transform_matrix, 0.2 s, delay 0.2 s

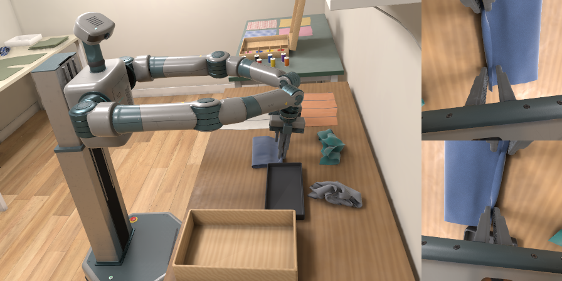R 747 -80 25, -17 1 -98, 98 1 -17, 7. L 747 46 25, -17 0 -99, -98 -1 17, 20. Base. Camera 711 -1421 895, -15 85 -50, 99 10 -13
right matrix: -0.012 0.985 -0.174 0.747 1.000 0.015 0.014 -0.080 0.016 -0.173 -0.985 0.025; gripper: 0.007
left matrix: 0.014 -0.985 -0.172 0.747 -1.000 -0.014 0.001 0.046 -0.004 0.172 -0.985 0.025; gripper: 0.020
base: 0.000 0.000 0.000

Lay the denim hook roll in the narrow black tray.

right matrix: -0.013 0.985 -0.173 0.746 1.000 0.016 0.015 -0.080 0.017 -0.173 -0.985 0.027; gripper: 0.030
left matrix: 0.013 -0.985 -0.173 0.744 -1.000 -0.014 0.001 0.046 -0.004 0.173 -0.985 0.027; gripper: 0.030
